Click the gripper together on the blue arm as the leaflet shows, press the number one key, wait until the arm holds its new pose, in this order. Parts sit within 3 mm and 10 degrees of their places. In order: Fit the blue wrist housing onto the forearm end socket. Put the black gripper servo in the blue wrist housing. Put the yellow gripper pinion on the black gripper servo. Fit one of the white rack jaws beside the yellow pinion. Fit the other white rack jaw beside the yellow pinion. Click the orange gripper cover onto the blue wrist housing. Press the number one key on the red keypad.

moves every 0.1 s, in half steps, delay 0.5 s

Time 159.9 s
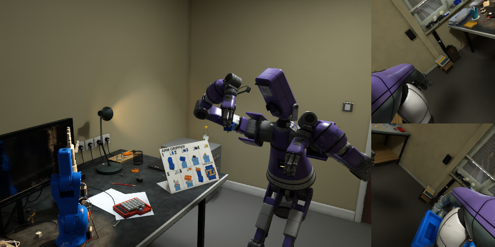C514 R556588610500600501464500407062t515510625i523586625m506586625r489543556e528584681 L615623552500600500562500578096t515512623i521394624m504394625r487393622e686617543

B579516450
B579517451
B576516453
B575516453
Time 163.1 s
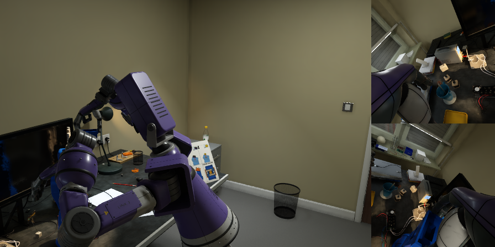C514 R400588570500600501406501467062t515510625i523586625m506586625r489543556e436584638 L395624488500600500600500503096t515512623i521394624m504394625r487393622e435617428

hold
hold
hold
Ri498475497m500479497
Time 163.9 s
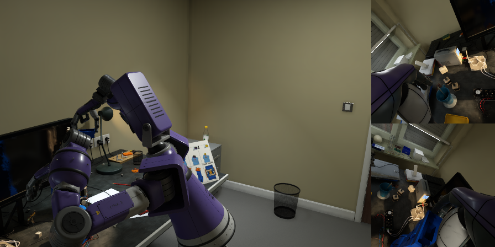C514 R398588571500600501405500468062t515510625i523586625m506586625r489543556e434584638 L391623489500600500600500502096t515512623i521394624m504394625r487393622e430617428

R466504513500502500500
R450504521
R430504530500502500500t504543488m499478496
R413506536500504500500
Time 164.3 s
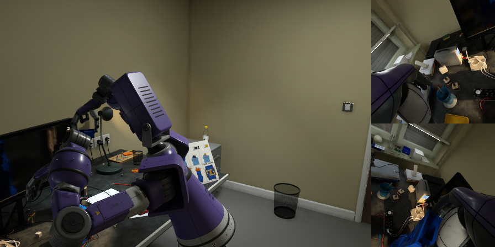C514 R398588571500600501405500468062t515510625i523586625m506586626r489543556e434584638 L391623489500600500600500502096t515512623i521394624m504394625r487393622e430617428

R406510539
R409516538
R427526532501502502500e493514499
R452536520
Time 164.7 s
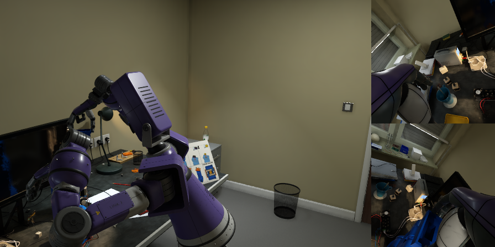C514 R391589574500600501405501469062t515510625i523586625m506586626r489543556e433586638 L391623489500600500600500502096t515512623i521394624m504394625r487393622e430617428

R478532510
R493526503
hold
R500504500
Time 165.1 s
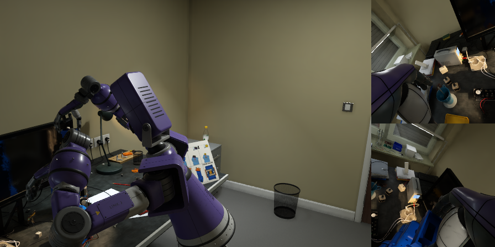C514 R373591581501600501404501471062t515510625i523586625m506586626r489543556e429589636 L391623489500600500600500502096t515512623i521394624m504394625r487393622e430617428

hold
hold
R501502497500502500500
R502504495
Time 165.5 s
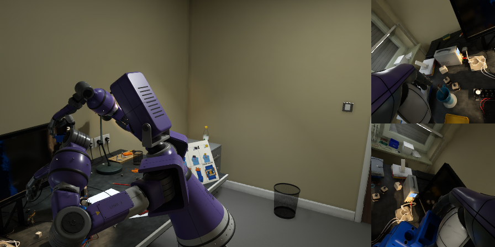C514 R366597584501600501404501472062t515510624i523586625m506586626r489543556e429592637 L391623489500600500600500502096t515512623i521394624m504394625r487393622e430617428

R503506492
R503506492
R503506492
R503506492503500501500
R502506490
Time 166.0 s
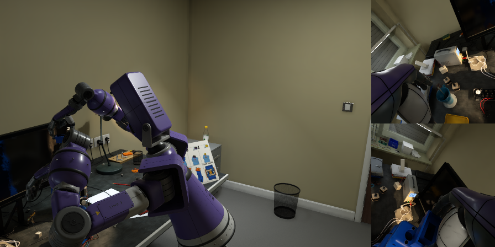C514 R366598584500600501404501472062t515510624i523586625m506586626r489543556e429593637 L391623489500600500600500502096t515512623i521394624m504394625r487393622e430617428

R504506489
R503506492
R503506492t502543488m500478495
R503506492501500502500
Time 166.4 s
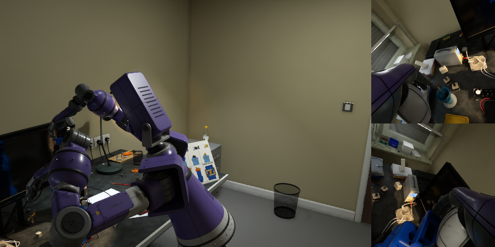C514 R367599582500600501404501472062t515510624i523586625m506586626r489543556e429593637 L391623489500600500600500502096t515512623i521394624m504394625r487393622e430617428

R502506490
R503506492
R503508497
R500510500
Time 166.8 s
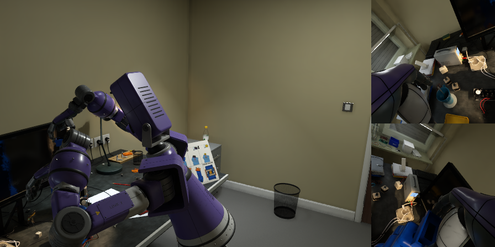C514 R368601580500600502404501472062t515510624i523586625m506586626r489543556e429593637 L391623489500600500600500502096t515512623i521394624m504394625r487393622e430617428

R500512500
R500512500
R500514500
R500496500
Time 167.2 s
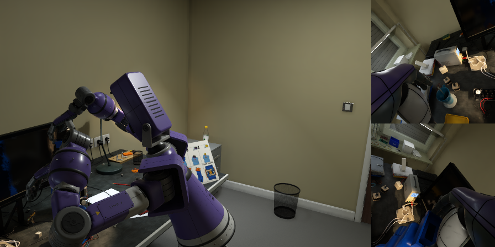C514 R368602579499600503404500472062t514509624i523586625m506586626r489543556e429594636 L391623488500600500600500502096t515512623i521394624m504394625r487393622e430617428

hold
R500490500
Rt505544488
hold
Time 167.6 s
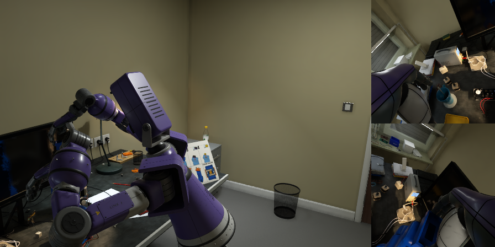C514 R368604579499600503404500472062t514509624i523586625m506586626r489543556e429595637 L391623489500600500600500502096t515512623i521394624m504394625r487393622e430617428

hold
R500496500
R500490500
R500478500
R500472500
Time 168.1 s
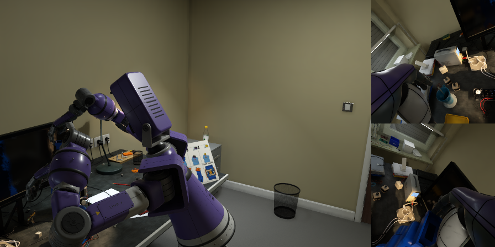C514 R368603579499600503404500473062t514509624i523586625m506586626r489543556e429595637 L391623488500600500600500502096t515512623i521394624m504394625r487393622e430617428

R500474500
R500484500
hold
R500498500
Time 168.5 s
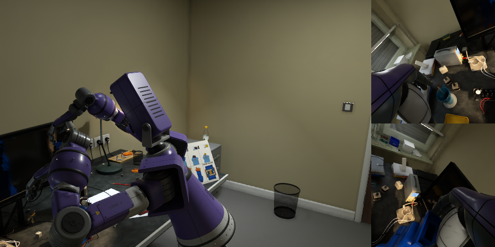C514 R368603579499600503404500473062t515509624i523586625m506586626r489543556e429594637 L391623489500600500600500502096t515512623i521394624m504394625r487393622e430617428

hold
hold
R500502500
R500506500
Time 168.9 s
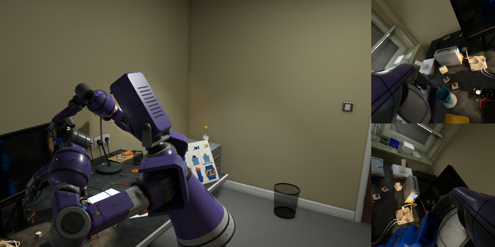C514 R368598579499600503404500472062t515509624i523586625m506586626r489543556e428592635 L391623488500600500600500502096t515512623i521394624m504394625r487393622e430617428

R500510500
R500510500
R500510500
R500510500502502499500
R500510500
R500510500
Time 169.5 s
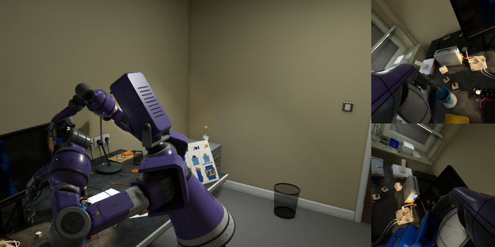C514 R368598579499600503404500472062t515509624i523586625m506586626r489543556e428592635 L391623489500600500600500502096t515512623i521394624m504394625r487393622e430617428

R500510500
R500510500
R500510500
R500512500
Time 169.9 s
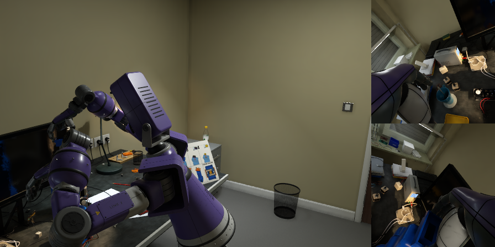C514 R368600579499600503404500473062t515509624i523586625m506586626r489543556e428593636 L391623489500600500600500502096t515512623i521394624m504394625r487393622e430617428

R500512500
R500512500
R500508500
hold
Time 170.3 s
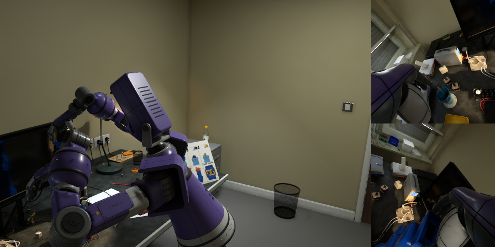C514 R368602579499600503404500473062t515509624i523586625m506586626r489543556e428594636 L391623489500600500600500502096t515512623i521394624m504394625r487393622e430617428

R500502500
hold
hold
hold
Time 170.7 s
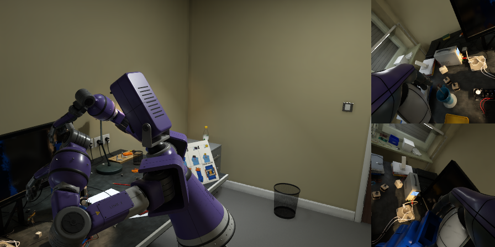C514 R368605579500600503404500473062t515509624i523586625m506586626r489543556e428595637 L391623489500600500600500502096t515512623i521394624m504394625r487393622e430617428

R500504500
R500508500
R500512500
R500514500
R500518500
R500522500
R500524500
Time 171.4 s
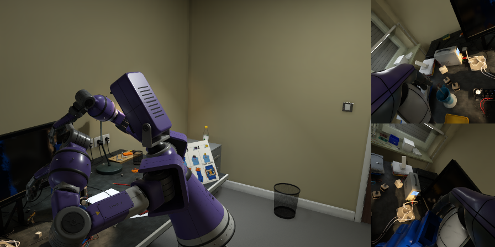C514 R368606579499600503404500473062t515509624i523586625m506586626r489543556e428596637 L391623489500600500600500502096t515512623i521394624m504394625r487393622e430617428

hold
R498518501
R498514501
R500510500
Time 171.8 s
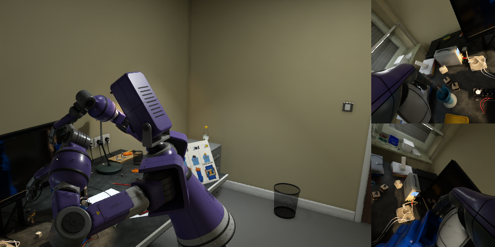C514 R368606579498600503404499473062t514509624i523586625m506586626r489543556e429596637 L391623489500600500600500502096t515512623i521394624m504394625r487393622e430617428

R500506500
R500502500
R500500500
hold
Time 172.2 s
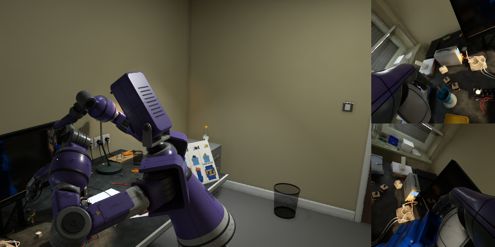C514 R368606579498600503404499473062t514509624i523586625m506586626r489543556e429597638 L391624488500600500600500502096t515512623i521394624m504394625r487393622e430617428

hold
Rt502528496i499486499m500487497
Rt500505500i500498500m500498500
Rt500499500i500501500m500501500
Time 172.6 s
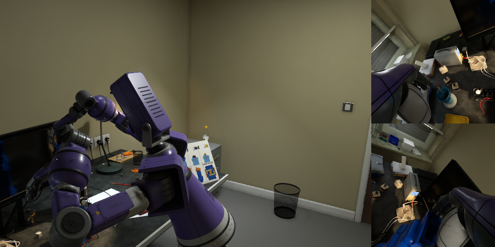C514 R368606579499600503404500473062t514509624i523586625m506586626r489543556e428596637 L391624489500600500600500502096t515512623i521394624m504394625r487393622e430617428

Rt500499500i500501500m500501500
Rt500499500i500502500m500502500
Rt500498500i500502500m500502500
Rt501492499i500507500m500507500r500499503
Rt501490500i500511500m500510500r501498506
Rt501493500i500508500m500507500r501497507
Rt500498500i500502500m500502499r501499506
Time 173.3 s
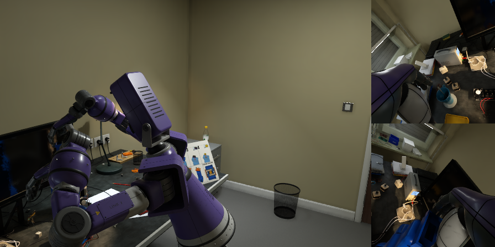C514 R368606579499600503404500473068t514506624i523588625m506589626r489543556e428596637 L391623489500600500600500502096t515512623i521394624m504394625r487393622e430617428

Rt500501500i500497500m500497499r500500504
Ri500496500r500500503
R500496500t500501500
R501488502
R507476501
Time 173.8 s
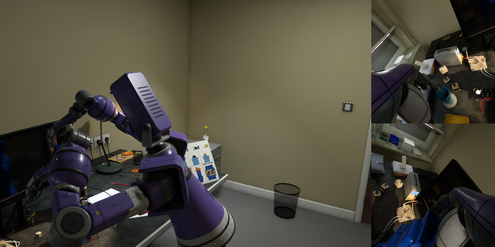C514 R368606579500600503404500473086t515497624i523599625m506597626r490540562e428596637 L391623489500600500600500502096t515512623i521394624m504394625r487393622e430617428

R518462501e509476500
R538456500
R566464500
R587478502
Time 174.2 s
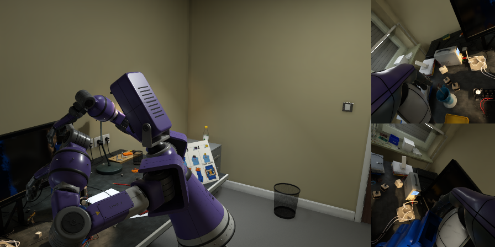C514 R368606579500600503404500473081t515499624i523594625m506595625r490540566e428596637 L391623489500600500600500502096t515512623i521394624m504394625r487393622e430617428

R589484503
R580488502
R564492501
R547494500
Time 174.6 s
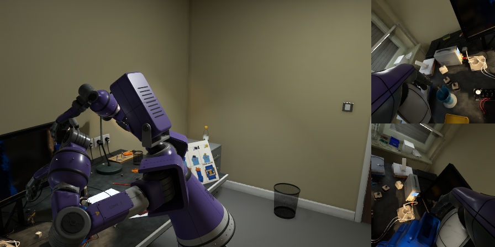C514 R374598579499600503404500473081t515499624i523594625m506595625r490540566e430592637 L391623488500600500600500502096t515512623i521394624m504394625r487393622e430617428

R524496500
hold
hold
hold
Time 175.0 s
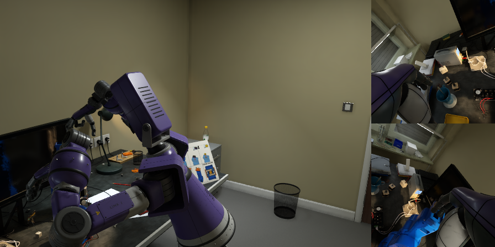C514 R391595579499600503404500473081t515499624i523594625m506594625r490540566e436591641 L391623489500600500600500502096t515512623i521394624m504394625r487393622e430617428

B499499500
B498498501
B496497501
B494495502
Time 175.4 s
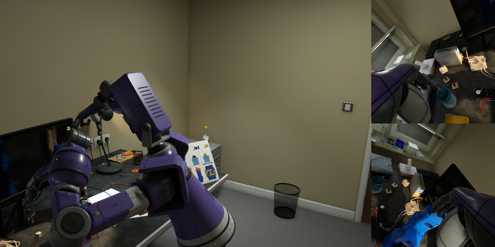C514 R396594579499600503404500473081t515499624i523594625m506594625r490540566e438590643 L391623489500600500600500502096t515512623i521394624m504394625r487393622e430617428

B493493503
B491492504
B489490504
B487489504
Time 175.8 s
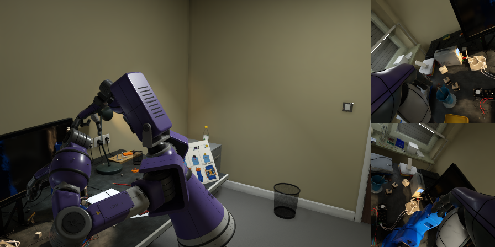C514 R396594580500600503404500473081t515499624i523594625m506594625r490540566e438590643 L392623489500600500600500502096t515512623i521394624m504394625r487393622e430617429

B486487505
B484485506
B482484506
B480483507
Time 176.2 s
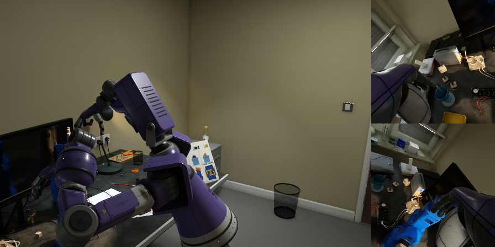C514 R399594582500600503404501472081t515499624i523594625m506594625r490540566e440590645 L395624491500600500600500503096t515512623i521394624m504394625r487393622e434617431

B479481507
B477479508
B475478509
B474477510
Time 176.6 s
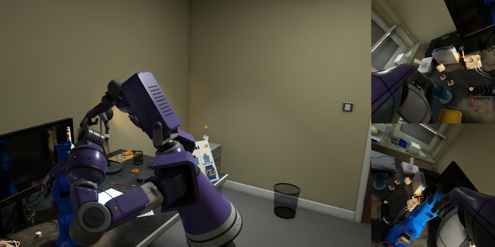C514 R404594586499600503404501471081t515499624i523594625m506594625r490540566e444590650 L402624495500600500600500505096t515512623i521394624m504394625r487393622e441617435

B473476510
B471474510
B469472511
B468471511
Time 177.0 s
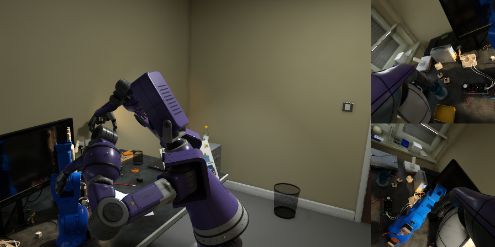C514 R412594592499600503405501469081t515499624i523594625m506594625r490540566e450590656 L411624501500600500600500507096t515512623i521394624m504394625r487393622e452617442

B467470512
B465469512
B464468513
B464467513
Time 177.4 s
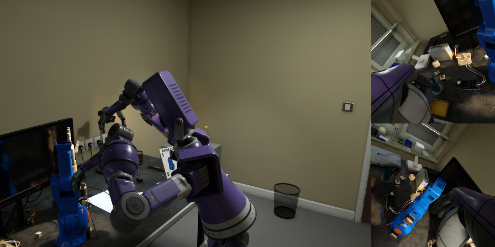C514 R421594600499600504406501466081t515499624i523594625m506594625r490540566e457590665 L424624509500600500600500510096t515512623i521394624m504394625r487393622e465617451

B462466514
B461465514
B460464514
B459463514
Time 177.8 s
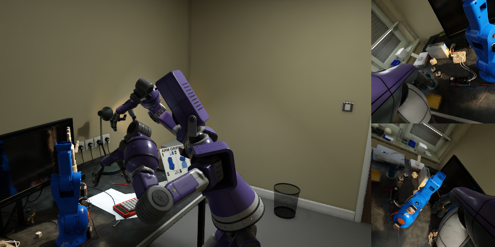C514 R433594611499600503407500463081t515499624i523594625m506594625r490540566e466590677 L438623520500600500599500513096t515512623i521394624m504394625r487393622e482617463

B458462515
B458461515
B456460516
B455459516
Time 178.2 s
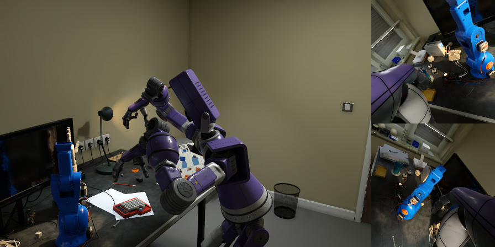C514 R446594623499600503409500459081t515499624i523594625m506594625r490540566e476590690 L455623532500600500599500517096t515512623i521394624m504394625r487393622e500617477

B455459516
B455459516
B454459516
B453458517
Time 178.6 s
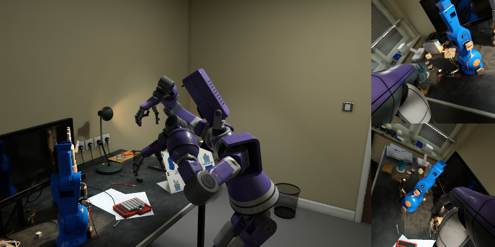C514 R459594637499600503411501455081t515499624i523594625m506594625r490540566e486590705 L471624547500600500598500521096t515512623i521394624m504394625r487393622e519617493

B453457517
B453457517
B453457517
B451456517
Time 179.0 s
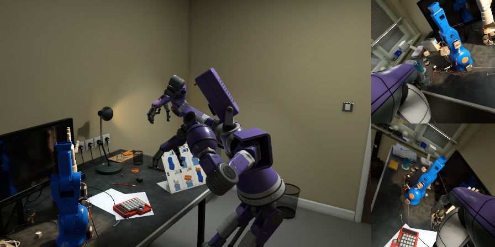C514 R472594653499600503413500451081t515499624i523594625m506594625r490540566e497590722 L489623563500600500597500526096t515512623i521394624m504394625r487393622e539617512

B451455517
B451455517
B451455518
B452456518
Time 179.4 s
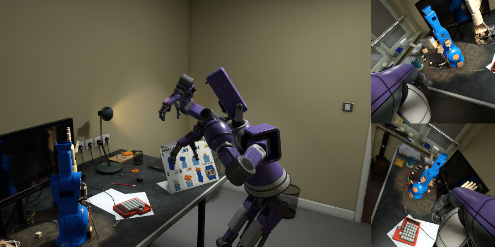C514 R486594670499600503415500447081t515499624i523594625m506594625r490540566e506590740 L507623581500600500595500530096t515512623i521394624m504394625r487393622e559617532

B451456518
B452457517
B452457517
B452456517
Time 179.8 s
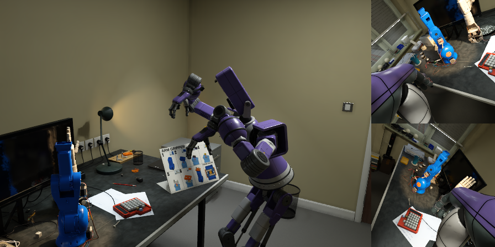C514 R499594688498600503418500443081t515499624i523594625m506594625r490540566e516590759 L524623601500600500594500535096t515512623i521394624m504394625r487393622e578617554

B452456517
B453457516
B454458517
B454458517
